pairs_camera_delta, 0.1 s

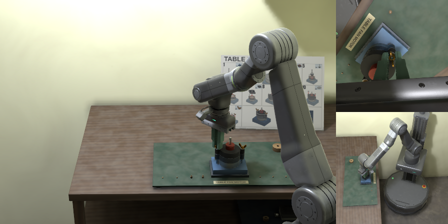R 172 113 1946, 0 89 46, -73 -31 60, 11. Camera 1965, 0 -89 -46

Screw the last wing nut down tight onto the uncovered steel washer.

position x=+0 y=+2 z=+1 rotation rx=+0.0 ry=+12.9 rz=+6.6 grip=-11
